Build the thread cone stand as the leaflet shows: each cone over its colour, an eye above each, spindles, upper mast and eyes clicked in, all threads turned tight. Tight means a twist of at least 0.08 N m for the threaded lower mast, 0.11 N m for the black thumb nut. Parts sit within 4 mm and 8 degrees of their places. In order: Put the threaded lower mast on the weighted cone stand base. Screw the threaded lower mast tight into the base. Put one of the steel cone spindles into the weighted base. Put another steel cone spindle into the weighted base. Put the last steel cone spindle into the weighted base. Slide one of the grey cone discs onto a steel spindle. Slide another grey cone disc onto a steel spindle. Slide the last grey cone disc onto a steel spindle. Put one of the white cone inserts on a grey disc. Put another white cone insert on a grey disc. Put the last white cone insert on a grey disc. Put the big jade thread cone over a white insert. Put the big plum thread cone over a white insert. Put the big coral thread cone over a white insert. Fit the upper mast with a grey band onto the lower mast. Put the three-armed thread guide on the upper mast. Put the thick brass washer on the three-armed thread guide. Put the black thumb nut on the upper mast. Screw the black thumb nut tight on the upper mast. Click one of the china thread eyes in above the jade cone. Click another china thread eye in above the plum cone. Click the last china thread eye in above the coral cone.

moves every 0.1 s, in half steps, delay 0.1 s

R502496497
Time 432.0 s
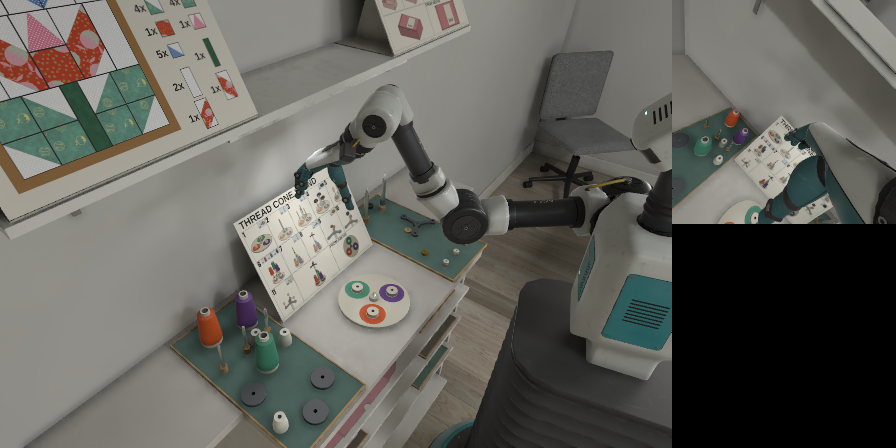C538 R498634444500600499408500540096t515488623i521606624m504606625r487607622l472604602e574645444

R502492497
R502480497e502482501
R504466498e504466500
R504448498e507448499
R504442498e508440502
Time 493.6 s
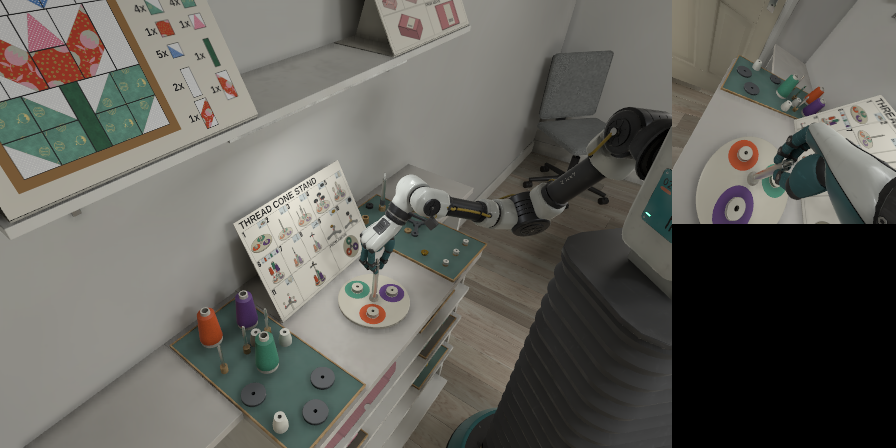C538 R533703467500600499405500468004t516537624i524557625m505555624r490541557l479540552e632674480

R499496497502616501500
R498496499503616499500
R500496500501618498500t502524489i497486494m500489494r500501499
R500496500503618499500
R500496500503620499500
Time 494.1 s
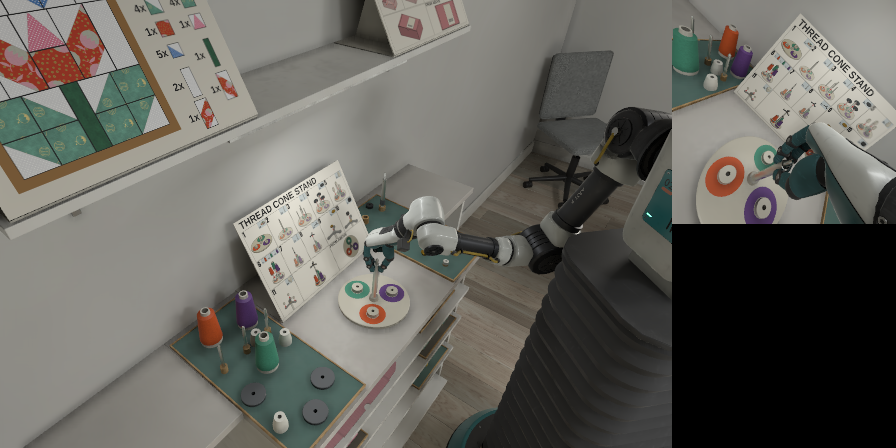C538 R533704466499600499421500562002t516537624i525557625m505552623r490542556l478541551e629678452

R499496502502620497500t501525489i496486494m501493497r500501499
R499496502501622498500
R499494502503616499500t501520492i496489496m500497499
R499494502503578499500t500508497i498496498m500499499
R499494502502532497500t500499500i500501500m500501500r500499500
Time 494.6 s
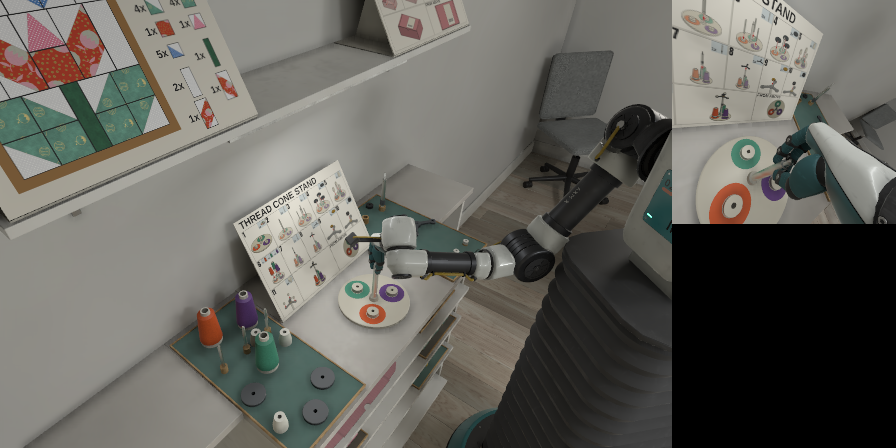C538 R533704466499600500502500600002t516536624i525557625m505551623r490543556l478541551e612669442

R501494503501492498500t500497500i501503500m500504500
R501494503500470500500t500496500i501505500m499506500
R500496500500440500500t500494500i500507500m500512502r500499504l501498502
R502498497501412498500t500495500i499506500m501512502l500498505
R505496496500396500500i498503500m501508502r500499507l500498505
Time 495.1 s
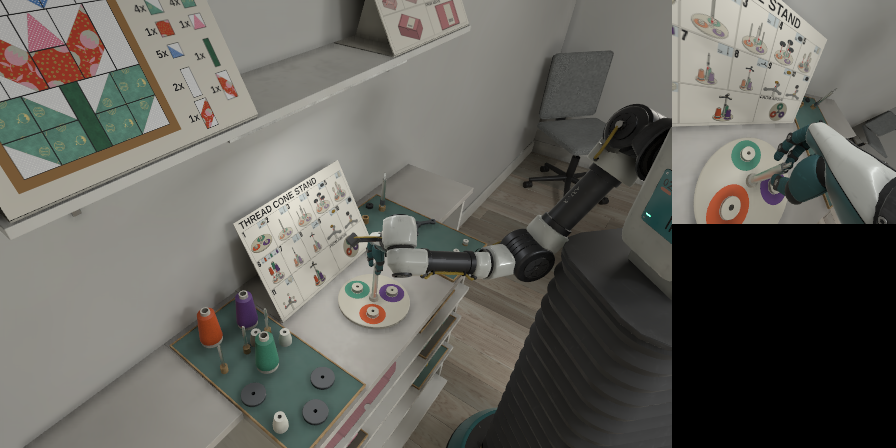C538 R532704467500600500468500595020t516528624i525564625m505562624r490541559l479540553e619673444

R504496498500392500500t499500500m501503501
R503496499500390500500r500499503
R503498499500390500500r500500502l501500502
R503496499499390502500t500501500r500500502
R501496498499390502500
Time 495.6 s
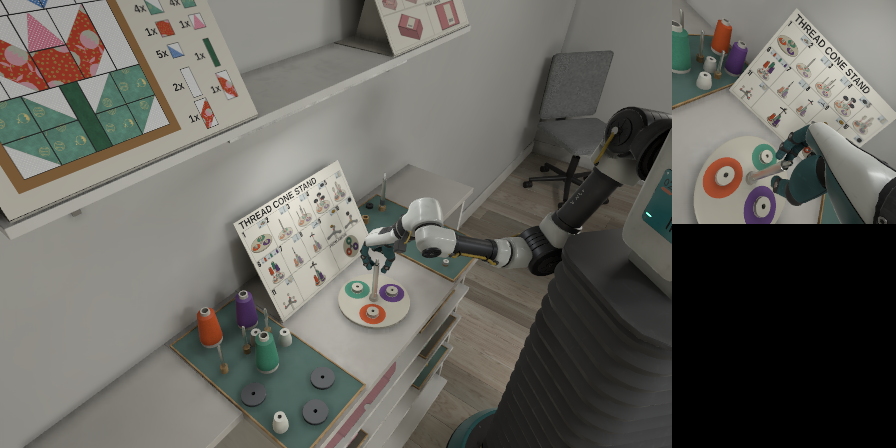C538 R533703467500600500405500532022t515528624i524565625m506565625r490540565l479539558e632679460

R501496498499390502500r500500502l500500502
R501498498500390500500
R501498498498390499500
R499496497498392499500
R501496498498392499500
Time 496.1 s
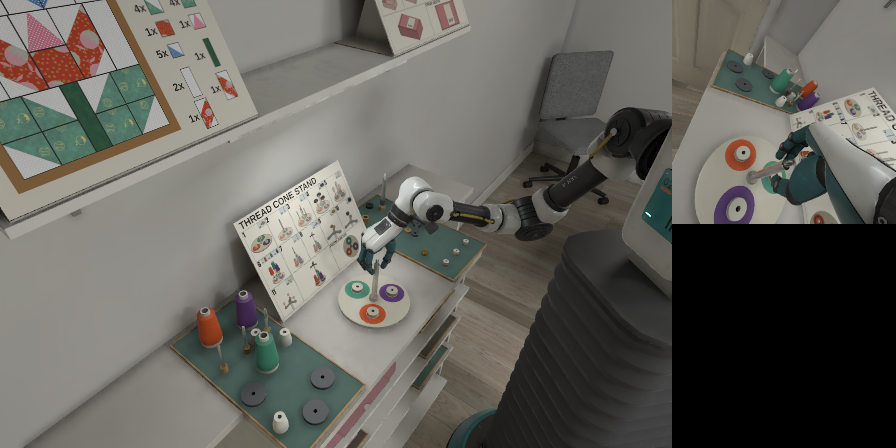C538 R533704467500600501418500443022t515528624i524565625m506565625r490540566l479539560e629671484

R501496498498390499500t500504500i500496500m500496500
R501496498498390499500
R501494498498388499500t500504500i500496500m500495500
R501494498499388497500t500504500i500496500m500495500
R502494497499394497500t500504500i500496500m500495500
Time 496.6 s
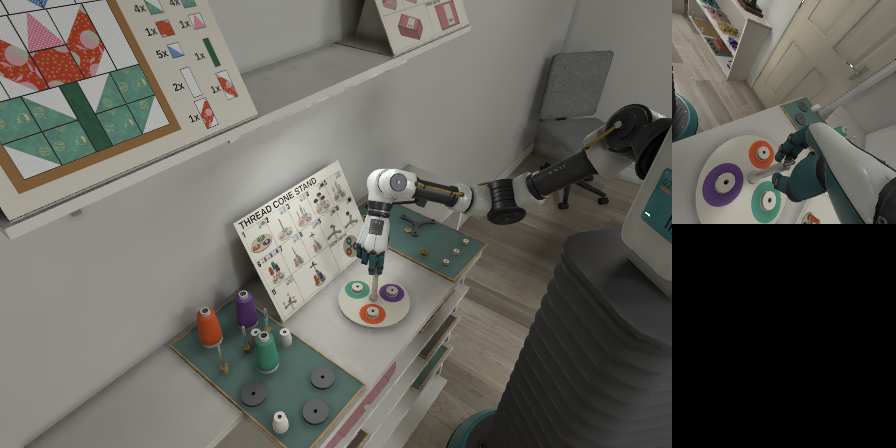C538 R532704467499600501496500400012t515533624i524560625m506560625r490540566l479539560e609661482

R503494495499426497500t500504500i500498500m501500500
R504494498499466497500t500501500m501500500
Rt500510497i499496499m500496498r500500498l500500499
Rt501518493i498492497m499490496r500500497l501500497
Rt502519492i498491496m499489495
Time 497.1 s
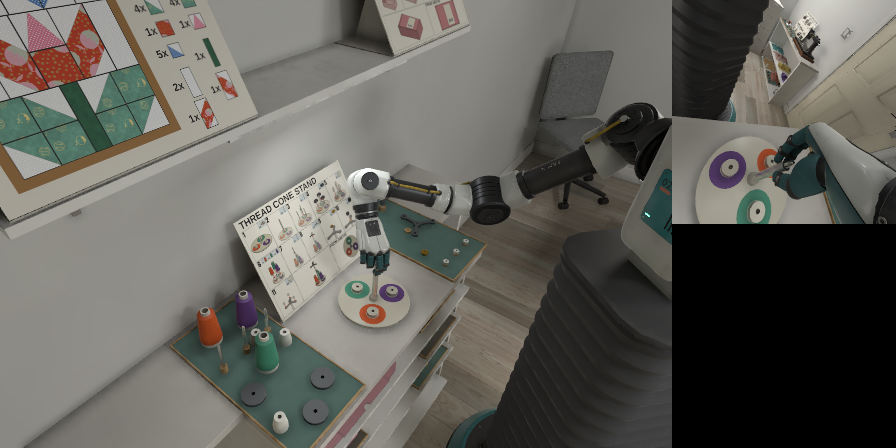C538 R532703467500600499529499404007t515536624i523558625m506558625r490540565l479539559e599656476

Rt502519493i499491497m499489495r500500497l501501497
R502494497500502500500r500500497l501500497
R504494498500512500500
R504496498500528500500i498493498r499500497l500500498
R504496498502560501500
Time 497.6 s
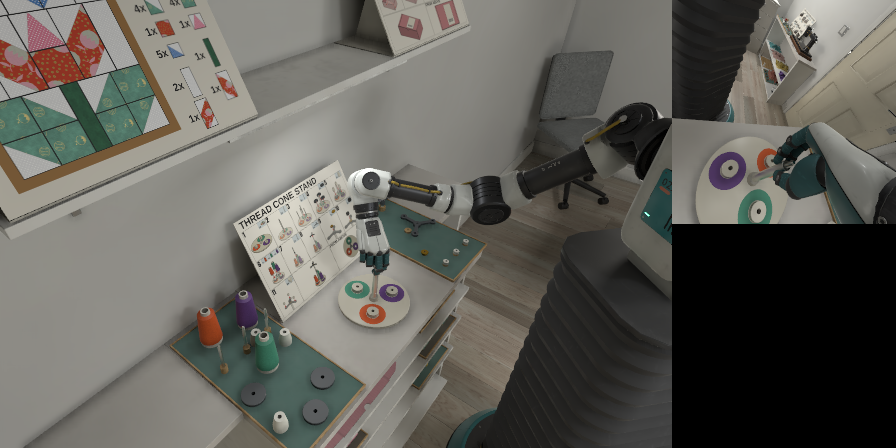C538 R532704467500600499520499402005t515536624i524556625m505557625r490540561l480539554e602657477

R503496499502588501500r500500497l500501498
R503496499500604500500t502520492r500501497
R503496499499610502500t502523491i498491496m500488495l500501498
R501496498499610502500t503525489i497489495m500487493
R502496497501610503500t503526488m500486493r500501499l500501499
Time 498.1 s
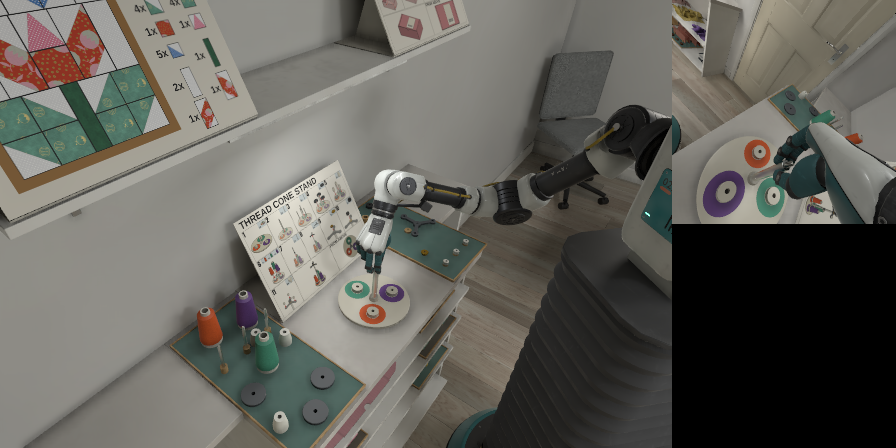C538 R533704467500600500440500420005t515537624i524557625m506558625r490541557l479540552e623667488

R501496498500608500500
R501496498500610500500r500502499l500501499
R501496498500610500500
R501494498502606501500
R501494498503574499500
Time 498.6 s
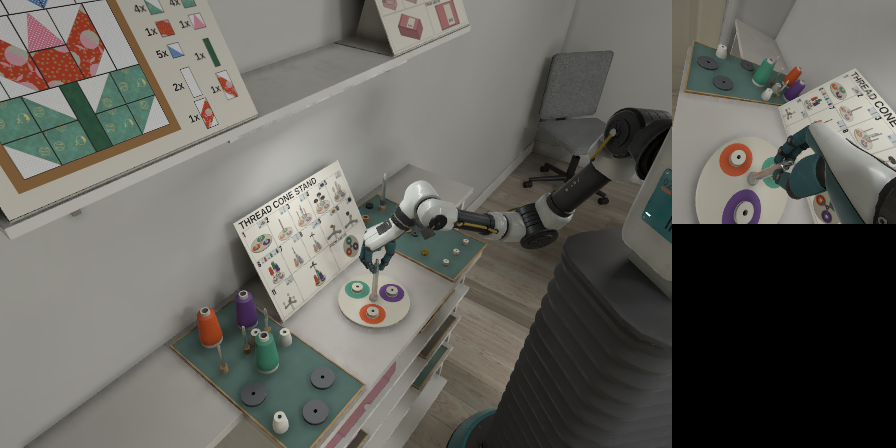C538 R533704466499600499400499498005t516537624i524557625m507558625r490543556l478542550e634677471

R501494498501534498500
R500494500
R500494500500500500500t501519492i498491496m499488494
Ri498491497
Rt501522491i498490496m499488494
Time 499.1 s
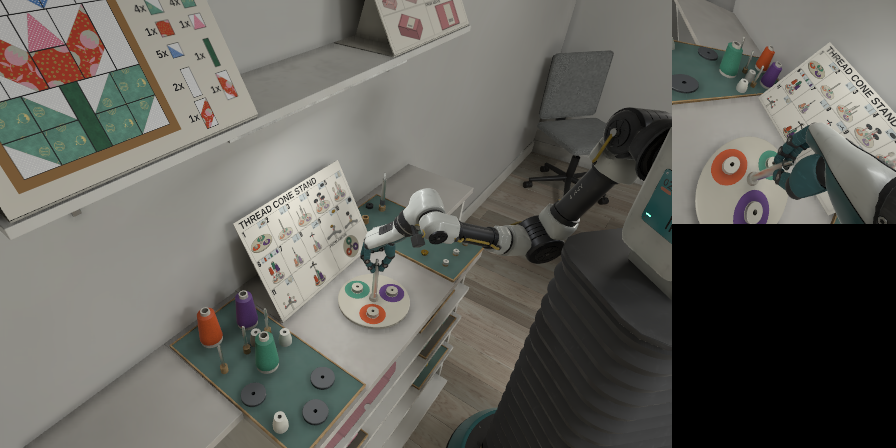C538 R533704466499600500401499513006t516536624i524557625m507557625r490543556l478542550e633678466

R500494500501516498500t502526488i498488495m498486492
R500494500501554498500
R502494501500586500500m499486493
R500494500500602500500m501492496
R500494500502586501500
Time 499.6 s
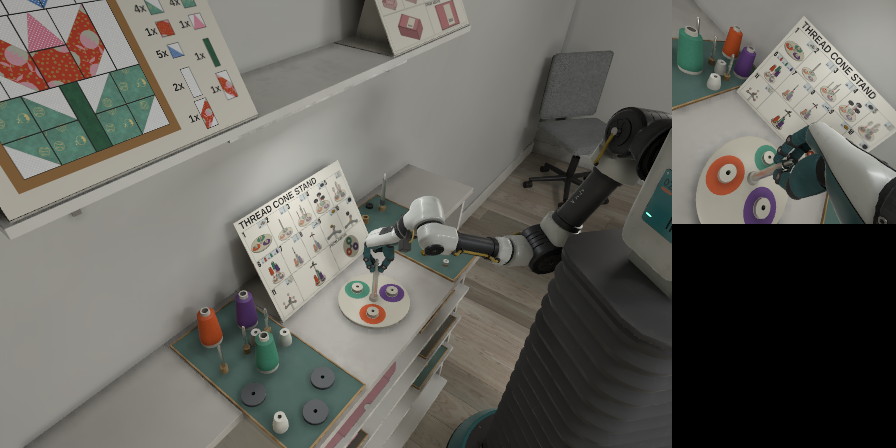C538 R533704466500600499418500557002t516537624i525557625m505552623r490543556l478542550e630678453

R500494500503550499500
Ri496487495m501494497
hold
hold
R497494501500540500500
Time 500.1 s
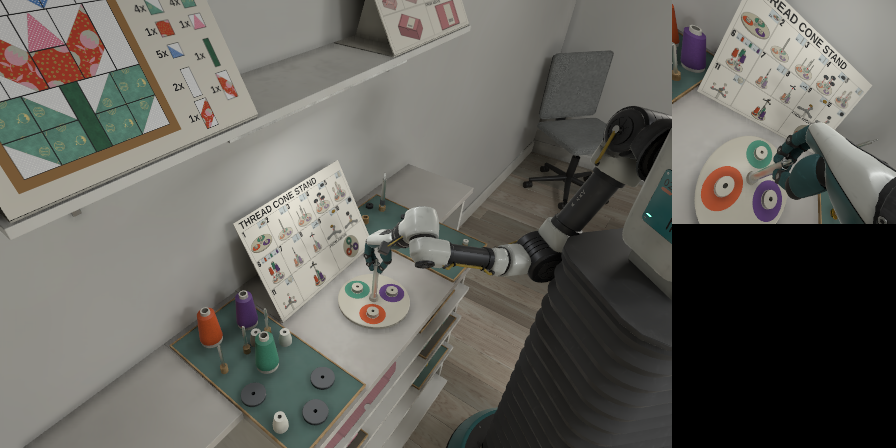C538 R533704466500600500432500574003t517537624i525558625m506553623r490543556l478542550e627677449

R497494501500578500500
R497494501500602500500
R497494501500596500500
R499494502500566500500
hold
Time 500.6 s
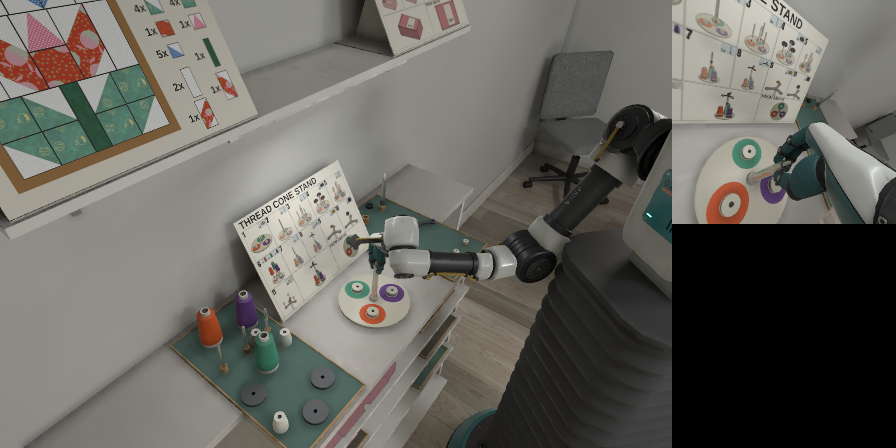C538 R533704466500600500493500600004t513536624i524557625m506554624r490543556l478542550e614670442

hold
hold
R500494500500498500500t503514496i498494498m500496499
R500494500500494500500t500499500i500499500m500499500
R500494500500482500500t500498500i500502500m500502500
R501496498500466500500t500497500i500504500m500505500
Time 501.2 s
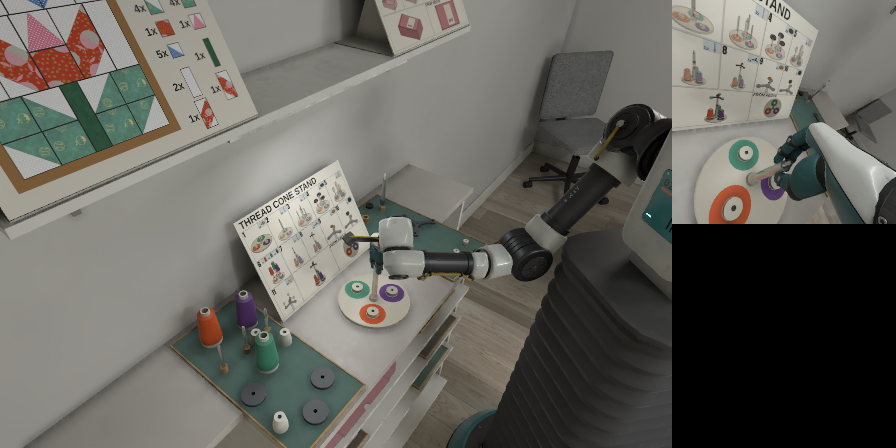C538 R533703466500600500493500600007t512534624i524557625m506554624r490543556l478542550e614671442

R502496497500438500500t501495499i500508499m500509500r500499502l500499501
R504498498500414500500t503495500i500507500m500510501r500497503l500498505
R505498499500398500500t502497500m500507501r500498506l500499504
R504498500500394500500m500503501r500499504l501498504
R503498499500394500500t501500500r500500503l501499504
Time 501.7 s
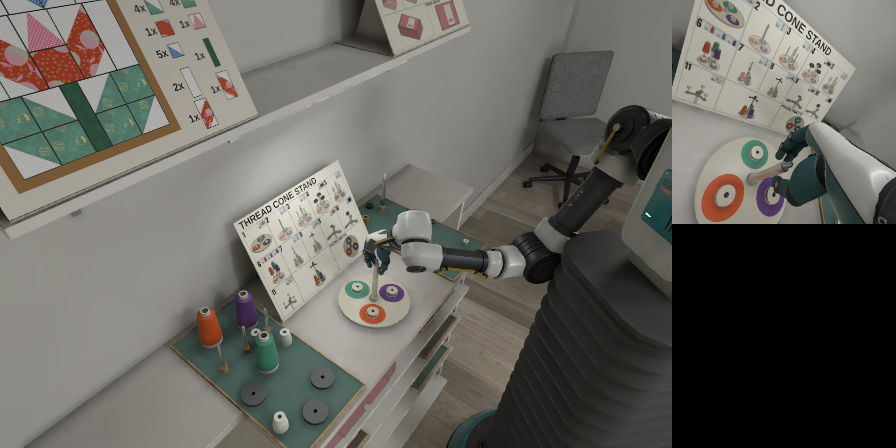C538 R533703466500600500435500576022t514528624i524565625m506565625r490540561l478540555e627678450

R501498498500394500500t501505500i500496500m500496500r500500505l501499505
R501498498500392500500
R501496498500394500500i500496500m500495500
R501496498499394502500t500503500i500496500m500496500
R502498497497400501500t500503500i500496500m500496500
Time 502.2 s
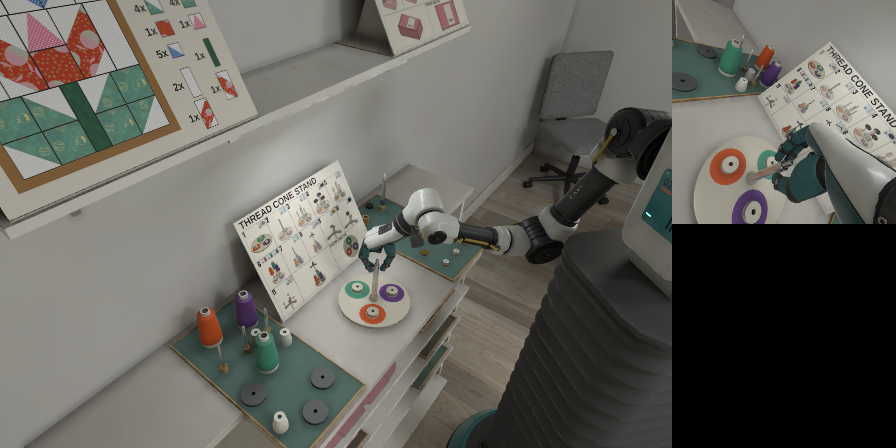C538 R532703467500600501400500496013t515533624i524561625m506561625r490540566l479539560e633677473

R504498498498434499500i500495500m500495500
R501496498498472499500t500503500i499499500m500496500
Rt500504499i499497499m500499499l500500499
Rt501515495i498493497m499495497r500500497l500500498
Rt502523490i498488495m499491494l501500497
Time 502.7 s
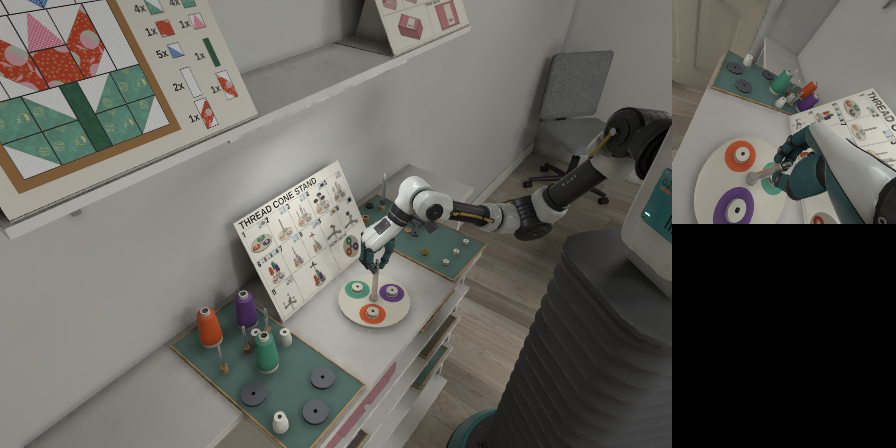C538 R532703466500600500409500458008t515534624i524558625m506557625r490540566l479539559e631673482

Rr500500497
R501496498500502500500t503522491i498488496m500489495r500500497l501500497
R501496498500514500500t503522491
R502496497500530500500t503523491i497488495r500500497l500500497
R502498497500562500500t503524490r500500497
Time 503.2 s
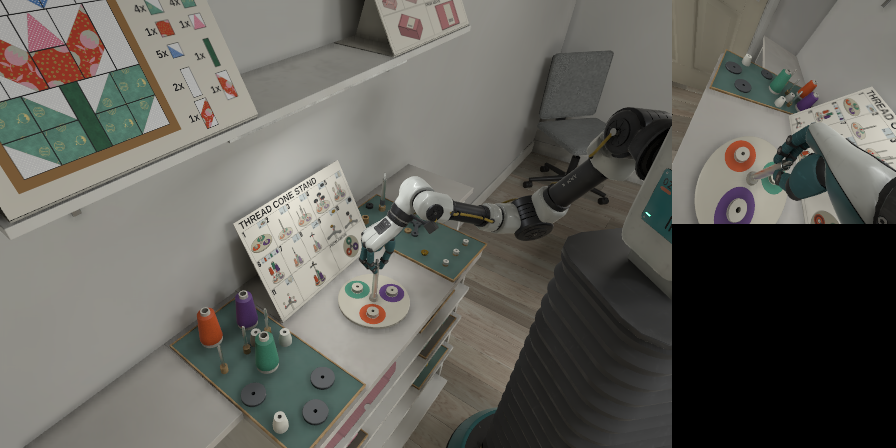C538 R532703467500600500407500464005t515536623i525557625m506557625r491540561l480539555e632674480

R501498498500590500500t503525489i496488495m499488494l500500498
R501498498500608500500t505525489r499501497l500501498
R501496498501606498500t508525489m499486493
R502496501503570499500
Rt512524490r500501499l500501499
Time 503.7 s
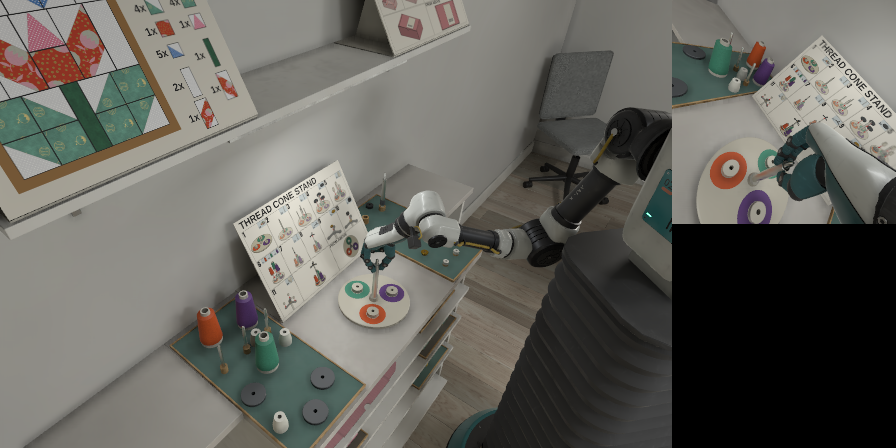C538 R532703466500600499407500538004t509537623i523554624m507559625r490541557l479540552e632679457

hold
Rt514525490i498492497m498484492r500502499l500501499
hold
Rt508513496i499496498m498492496r500501500
Rt499500500i500499500m499500500r500499500
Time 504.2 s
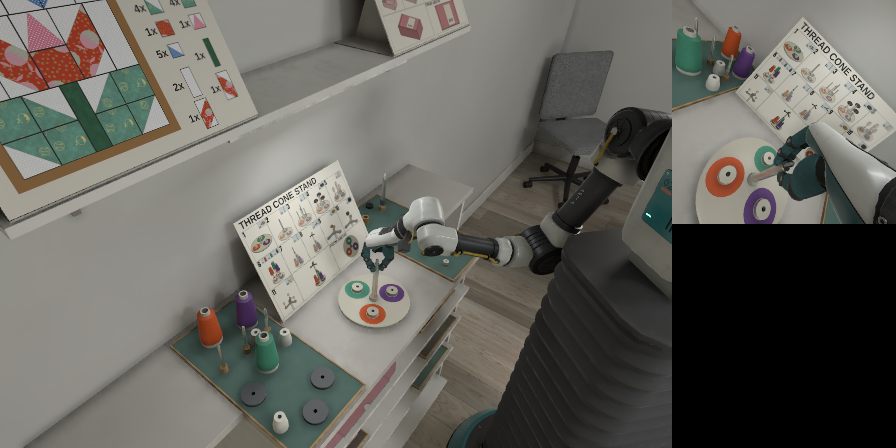C538 R532703466499600500410500543004t509537623i524555625m508559625r490543556l478541551e631679457

Rt499498500i499501499m500502500
Rt499496499i499502499m501505500r500499500
Rt501492500i500507499m500509500r500499502l500499502
R503496499500500500500t504492501i500508500m499507500r500499506l500499503
Rt505495501i500508500m499504500l501498506
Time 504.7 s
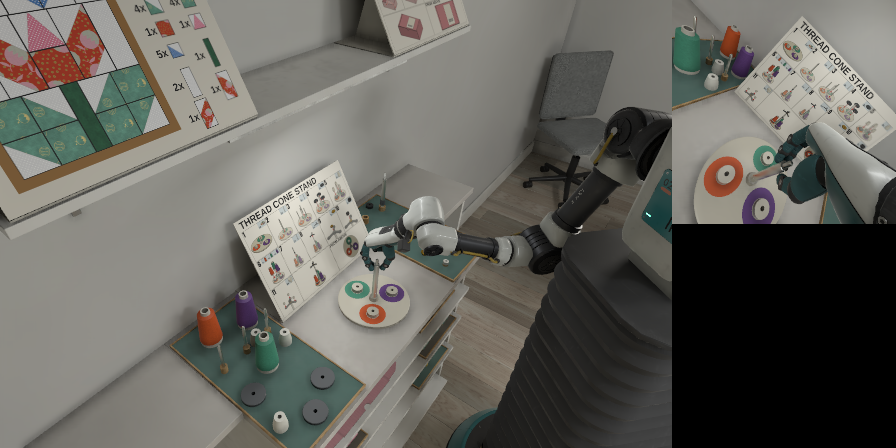C538 R533703467500600500410500543017t509531623i524561624m507565625r490541557l478540552e631679457

Rt504498501i500504501m499500500l501499505
Rt503500501i500501501r500500502
Rr500500502l500500503
R501486498t501500500i500499500r500500502l500500502
R501466498r500500502
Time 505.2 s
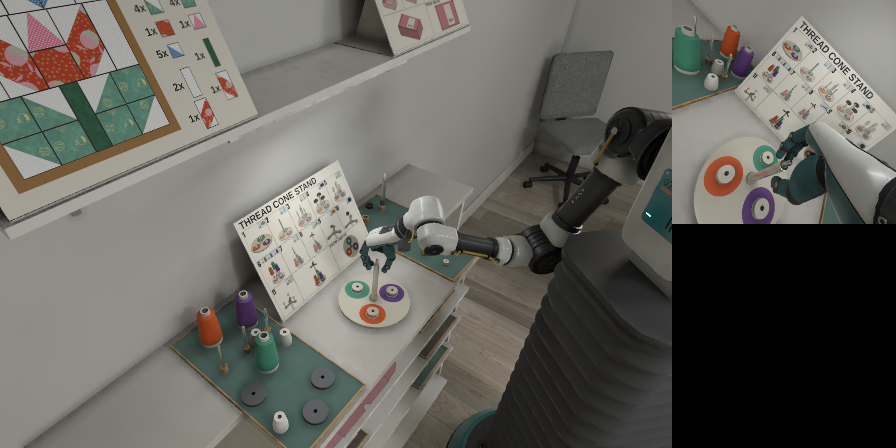C538 R533703466500600500410500543024t515528625i524567625m506566625r490540564l479539559e631679457

R501440498r500500502
R499420497500502500500
R512420500500506500500
R535438504500512500500
R556464507501512498500
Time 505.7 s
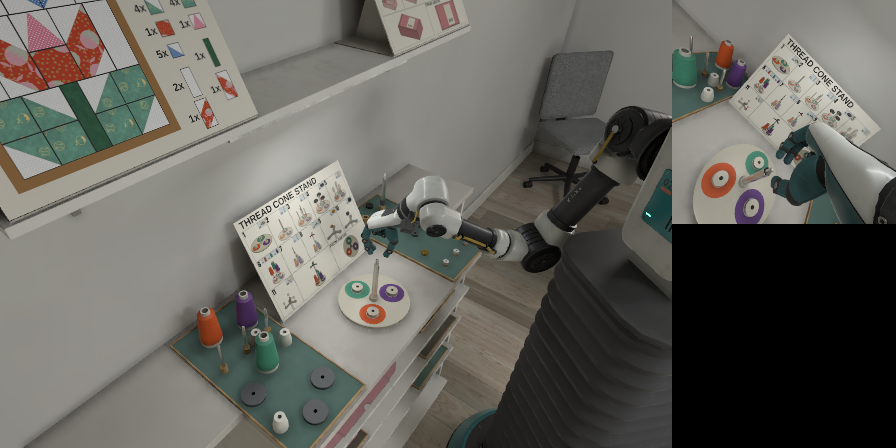C538 R535687467499600500412499547024t515527624i524566625m506566625r490540566l479539559e627677456

R566482505
R554492503
R531498502
hold
hold
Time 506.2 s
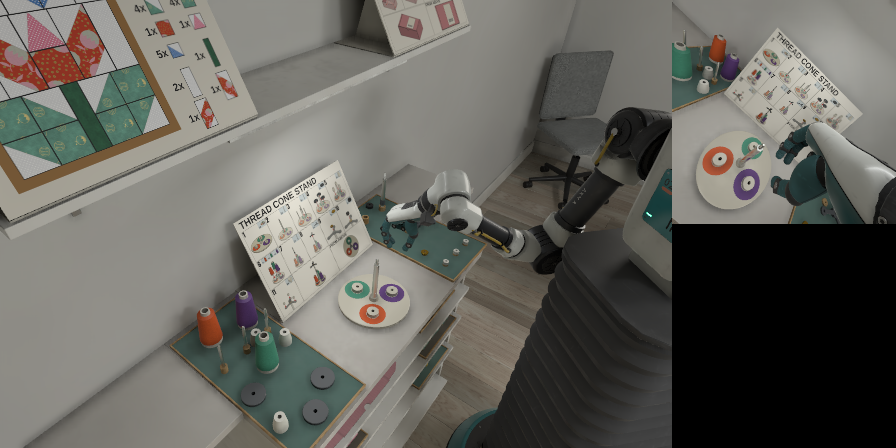C538 R545685468500600500413500549024t515527624i524566625m506566625r490540566l479539559e634679458

hold
hold
hold
B503503499
B507509496
B513516492
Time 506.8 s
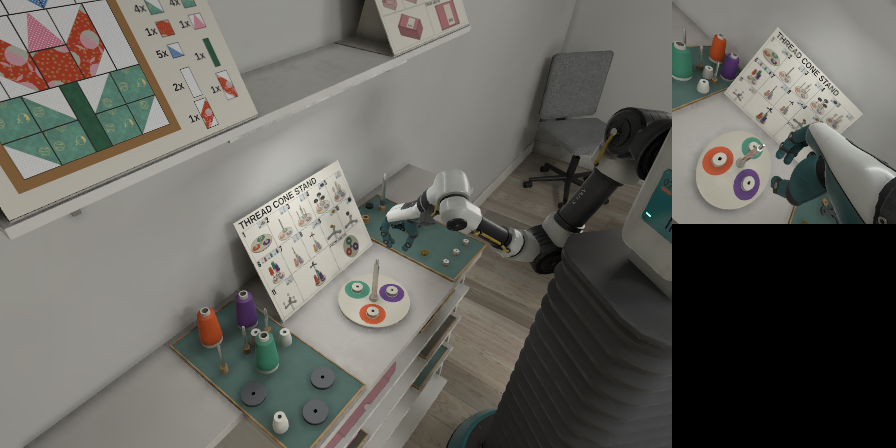C538 R545685468500600500413500550024t515527624i524566625m506566625r490540566l479539559e633679456

R496496491500500500500 B518522489
B524528487
R495500493 B528533484
B533539481
B537543478
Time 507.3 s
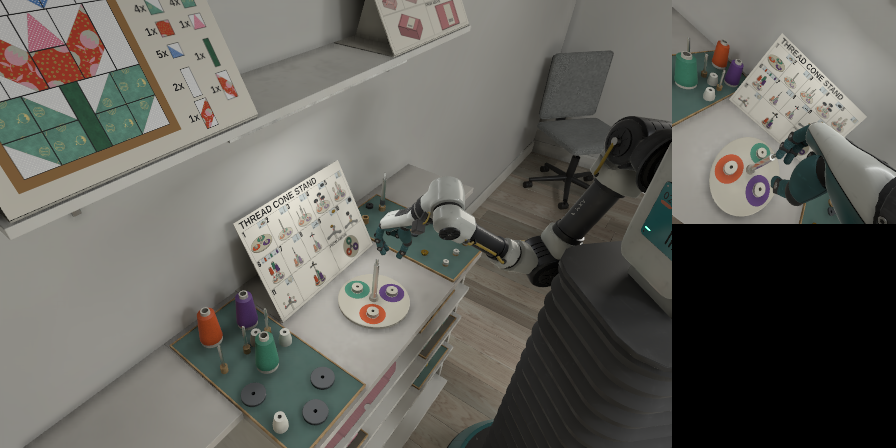C538 R539685458500600500416500554024t515527624i524566625m506566625r490540566l479539559e625679440

B541547477
B543550475
B546554474
B547554473
B549556473
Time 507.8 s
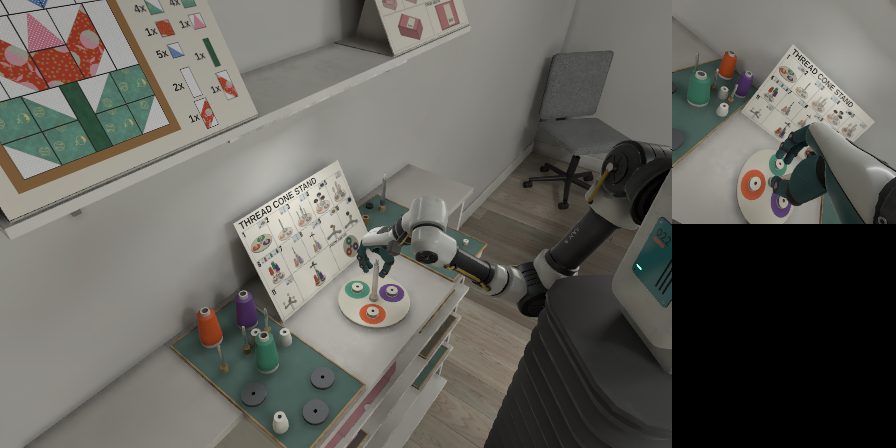C538 R525685440500600500421500561024t515527624i524566625m506566625r490540566l479539559e610679415

B549556472
B548555473
B547554473
B546553474
B544550475
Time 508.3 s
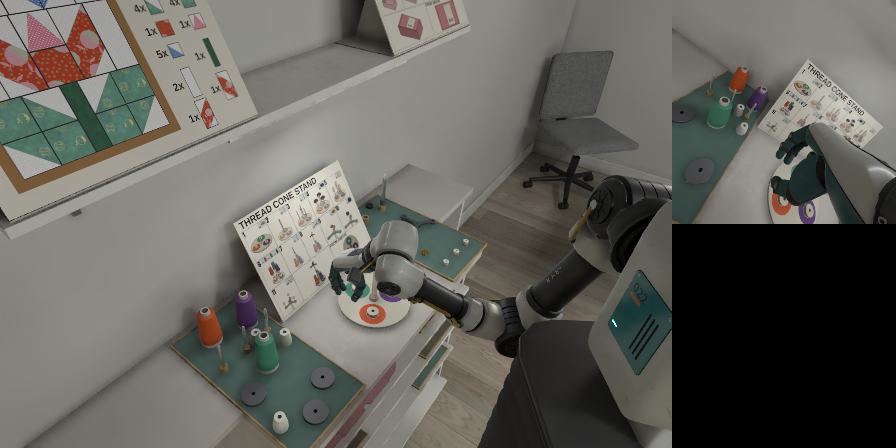C538 R509685422500600500427500568024t515527624i524566625m506566625r490540566l479539559e591679389

B540546477
B537543479
B533538481
B527532484
B523527487
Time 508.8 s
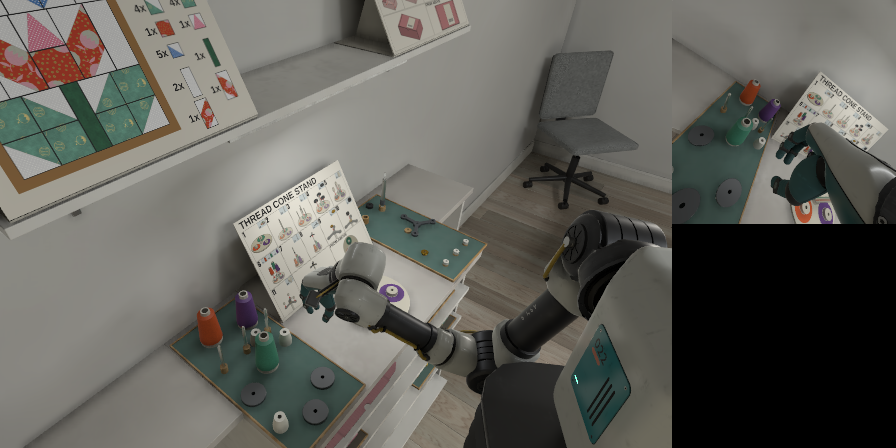C538 R494685409500600500433500574024t515527624i524566625m506566625r490540566l479539559e575679371

B518522490
B513515492
B507508495
hold
hold
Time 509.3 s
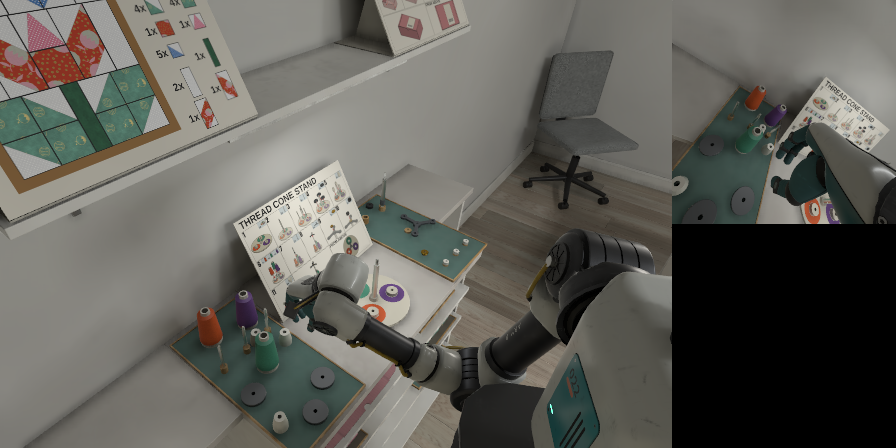C538 R489685404500600500435500576024t515527624i524566625m506566625r490540566l479539559e570679365

hold
hold
hold
hold
hold
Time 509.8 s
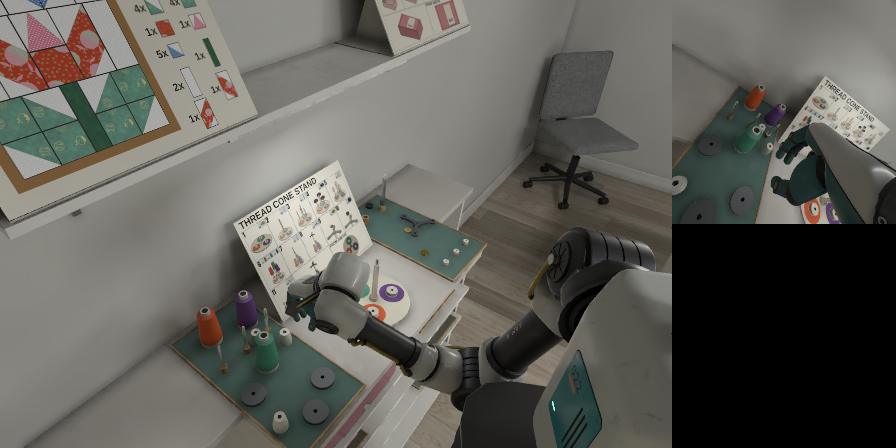C538 R489685404500600500435500576024t515527624i524566625m506566625r490540566l479539559e569679365

hold
hold
hold
hold
hold
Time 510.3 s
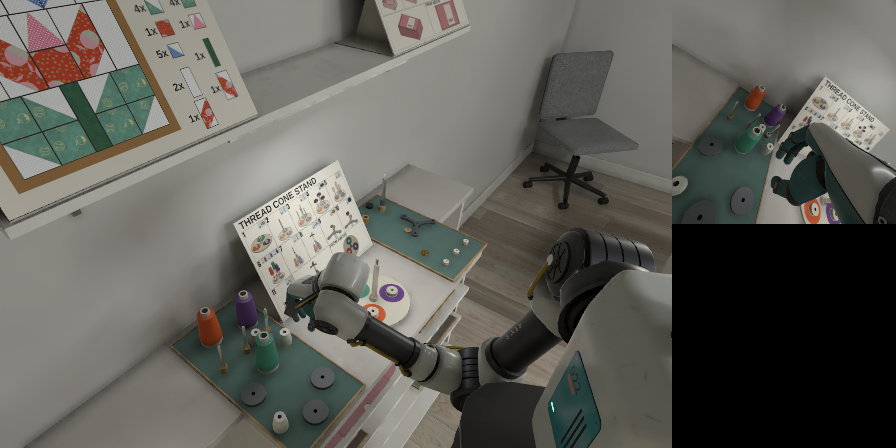C538 R489685405500600500435500576024t515527624i524566625m506566625r490540566l479539559e569679365

R479502500500486500500
R456508500500472500500
R439512502500460500500
R436514500500458500500
R435512502502456501500
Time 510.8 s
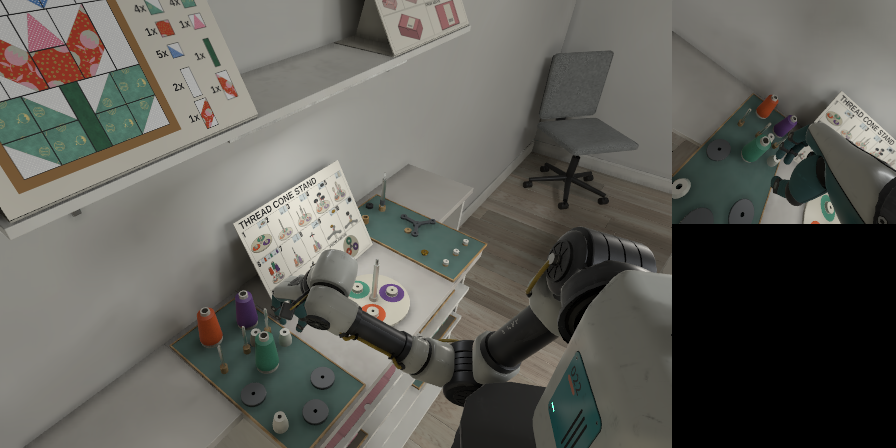C538 R479688405501600500419501559024t515527624i524566625m506566625r490540566l479539559e565677369

R434512499501456503500
R434512499501456503500
R436512500499458502500
R436512500500458500500
R435510502500458500500
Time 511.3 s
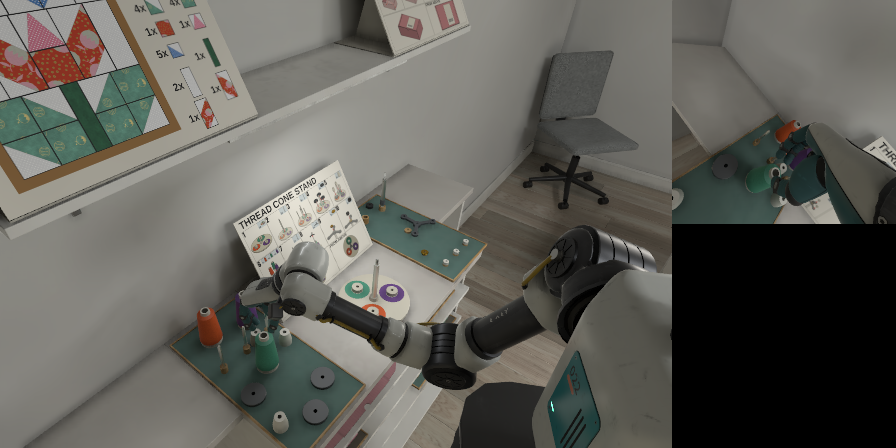C538 R463692406501600500403501526024t515527624i524566625m506566625r490540566l479539559e556672375

R435510502501456503500
R436512500501456503500
R436514498501458503500
R438514499500458500500
R440520500500458500500
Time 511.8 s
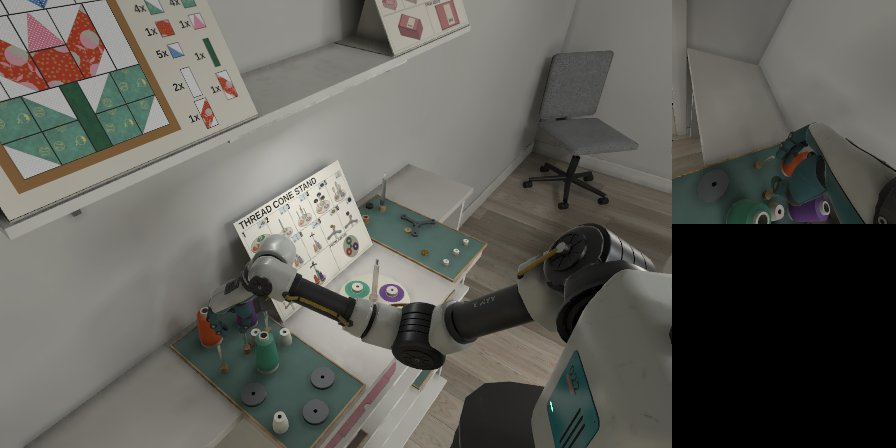C538 R446696406500600500401500490024t515527624i524566625m506566625r490540566l479539559e541662379

R444526501500460500500
R464532498501474503500
R483532497
R498524496
hold
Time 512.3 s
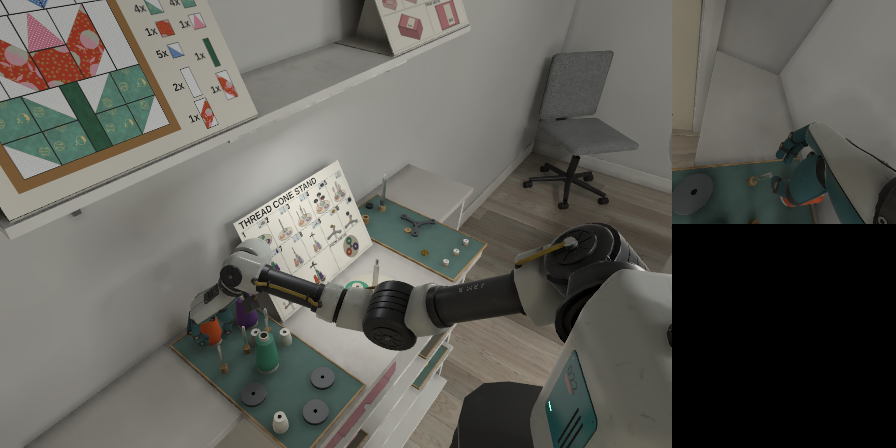C538 R438704407500600500404500471024t515527624i524566625m506566625r490540566l479539559e532653380

hold
hold
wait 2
R503496499
hold
hold
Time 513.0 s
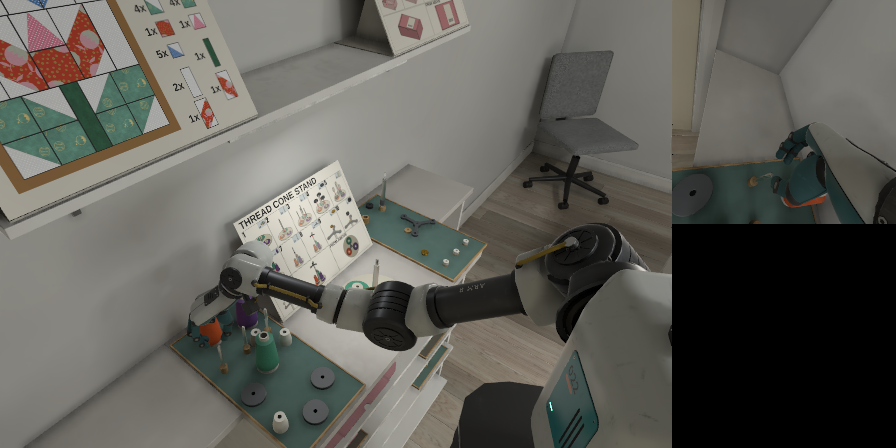C538 R438704407500600500404500471024t515527624i524566625m506566625r490540566l479539559e532653380

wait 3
R506512497
R509528496
R511540497
R506536497
R504530498500500500500
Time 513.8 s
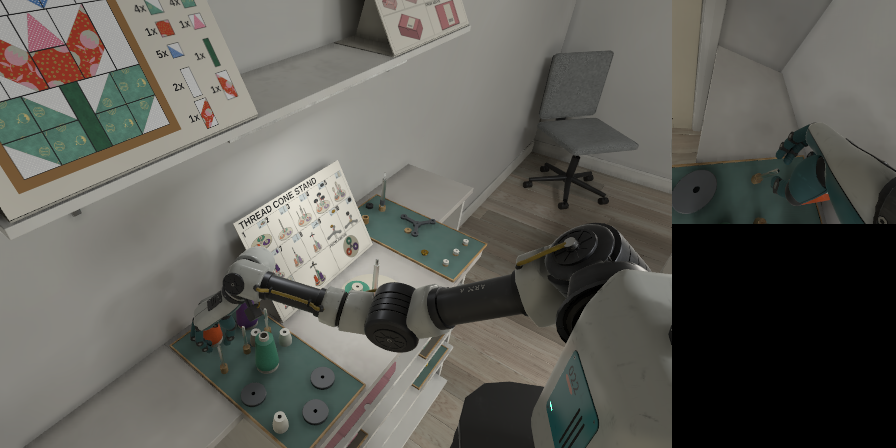C538 R439710407500600500404500471024t515527624i524566625m506566625r490540566l479539559e532654380

R502522497
R501510498
hold
hold
Rt500505500i500495500m500495500
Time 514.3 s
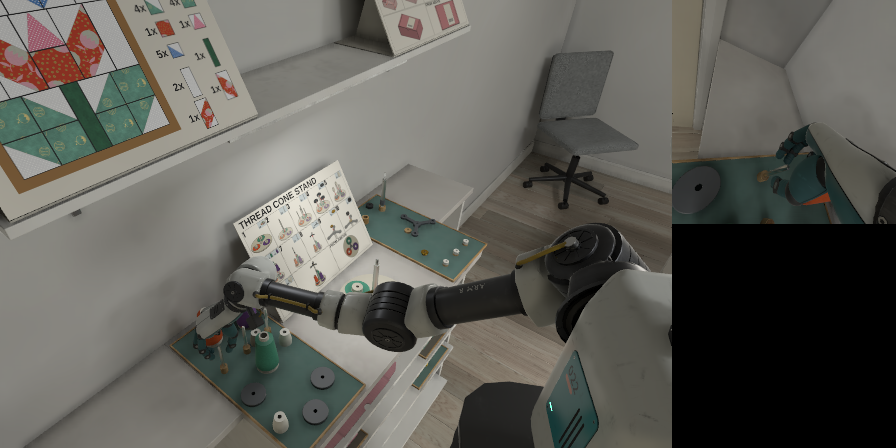C538 R439715407500600500404500471024t515527624i524566625m506566625r490540566l479539559e531653379

R504496498
Ri500495500m500495500
Rt500504500i500495500m500495500
Rt500504500i500495500m500495500
Rt500504500i500495500m500495500
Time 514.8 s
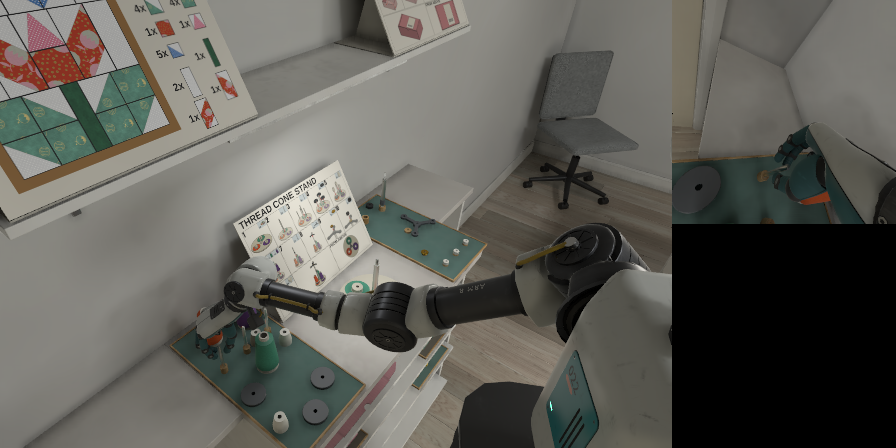C538 R439715407500600500404500471009t515534624i524558625m506558625r490540566l479539559e531653379

Rt500504500i500495500m500495500
Rt500504500i500495500m500495500
Rt500501500m500499500
Rt500504498i499499499m500498498r500500499l500500499
Rr500500497l500501498
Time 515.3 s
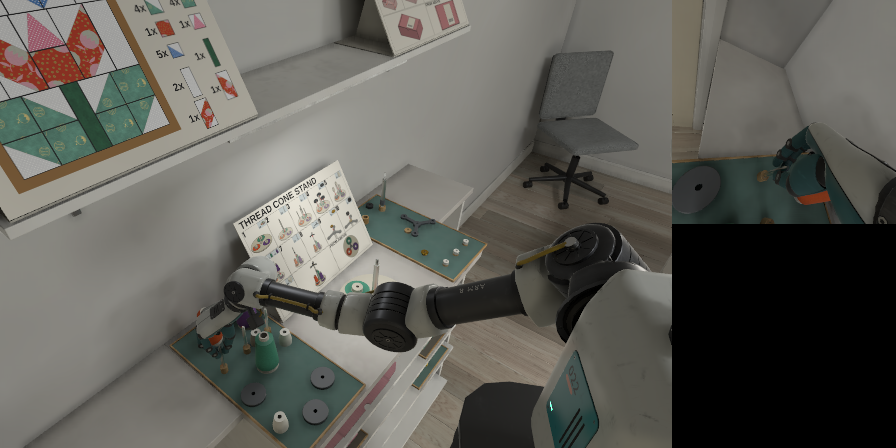C538 R440715407500600500404500471002t515537624i524552625m506555626r490540566l479539559e531653379

Rt500506499i500499500m500496499l501500497
Rt500504499r500500497l501500498
Ri500498500r500501498l500500498
hold
hold
